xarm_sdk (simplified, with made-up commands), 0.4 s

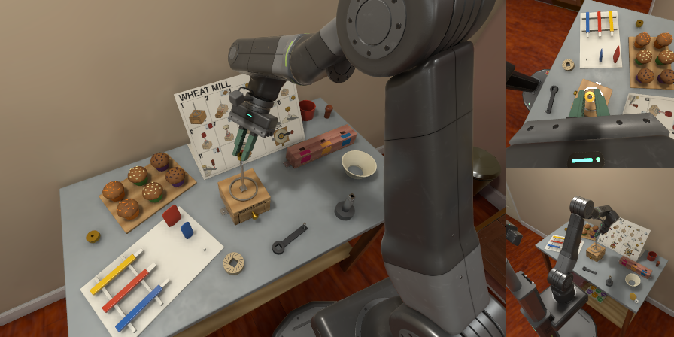R 551 145 245, -27 47 -84, 87 50 0, 17. Base. Camera 116 281 764, 58 -22 -79, -38 -93 -1
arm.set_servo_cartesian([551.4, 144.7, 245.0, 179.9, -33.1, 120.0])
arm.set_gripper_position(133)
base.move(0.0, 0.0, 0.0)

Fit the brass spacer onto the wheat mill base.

arm.set_servo_cartesian([551.6, 144.0, 229.6, 179.9, -33.1, 119.9])
arm.set_gripper_position(3)
base.move(-0.2, 0.1, 0.0)
